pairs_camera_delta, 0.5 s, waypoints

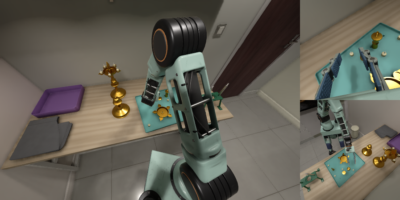R 33 -62 819, 14 -20 97, 98 15 -11, 55. Base. Camera 1504, 0 -62 -78

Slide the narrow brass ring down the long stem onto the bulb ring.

position x=+54 y=+22 z=+59 rotation rx=+0.3 ry=+4.5 rz=+5.4
